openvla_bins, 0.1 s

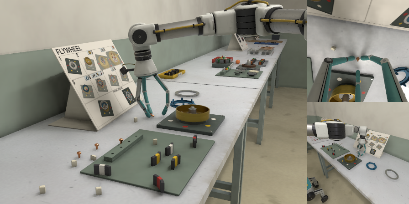R -4 41 1175, 14 95 28, 65 -31 69, 39, tips 0 -19 199, 15 8 200, -36 22 200. Base. Camera 356, 0 -96 -26

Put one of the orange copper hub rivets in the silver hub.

128 128 128 128 128 128 54 128 129 129 128 128 128 128 128 128 128 128 128
